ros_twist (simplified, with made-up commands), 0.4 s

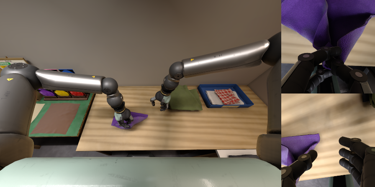R 465 -121 920, 0 13 -99, -26 -96 -13, 40, tips 0 -29 145, 23 28 147, 0 28 147, -23 28 147. L 352 87 886, -15 -16 -98, 12 -98 14, 0, tips 0 4 144, 23 13 140, 0 -14 149, -23 6 141. Base. Head 0 52. Camera 130 0 1489, 61 0 -79, 0 -100 0

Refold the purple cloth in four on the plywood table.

right_twist: {linear: {x: 0.000, y: 0.000, z: 0.000}, angular: {x: 0.00, y: 0.00, z: 0.00}}
right_gripper: {position: 0.039}
right_thumb: {thumb_x: 0.000, thumb_y: 0.000, thumb_z: 0.000}
right_index: {index_x: 0.000, index_y: 0.000, index_z: 0.000}
right_middle: {middle_x: 0.000, middle_y: 0.000, middle_z: 0.000}
right_ring: {ring_x: 0.000, ring_y: 0.000, ring_z: 0.000}
left_twist: {linear: {x: -0.088, y: -0.046, z: -0.026}, angular: {x: 0.04, y: 0.17, z: 0.15}}
left_gripper: {position: 0.000}
left_thumb: {thumb_x: 0.000, thumb_y: 0.000, thumb_z: 0.000}
left_index: {index_x: 0.000, index_y: 0.000, index_z: 0.000}
left_middle: {middle_x: 0.000, middle_y: 0.000, middle_z: 0.000}
left_ring: {ring_x: 0.000, ring_y: 0.000, ring_z: 0.000}
cmd_vel: {linear: {x: 0.000, y: 0.000}, angular: {z: 0.000}}
head: {pan: 0.00, tilt: 0.00}
